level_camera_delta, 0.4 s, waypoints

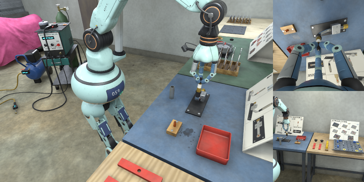R 249 355 603, -1 100 -1, 96 1 29, 4, tips 0 -10 147, 9 5 147, -9 4 146. Base. Camera 518, -2 55 83, 100 4 0

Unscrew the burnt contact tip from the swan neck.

R501499501501394501496t500511494i486491491m514493492 B500500500
